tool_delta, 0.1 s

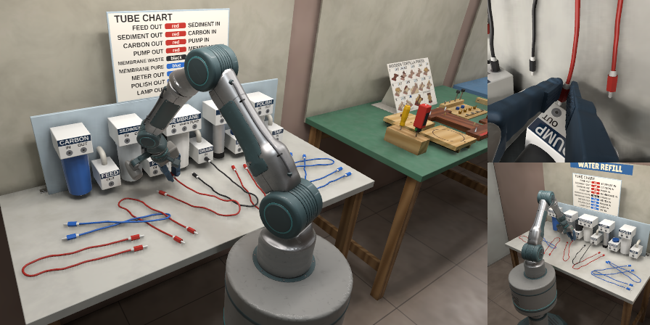R -232 748 1204, 17 90 40, -74 39 -55, 12. Base. Camera 796, 3 49 87, 100 -6 0

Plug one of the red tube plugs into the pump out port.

R500500500500500500491 B500500500
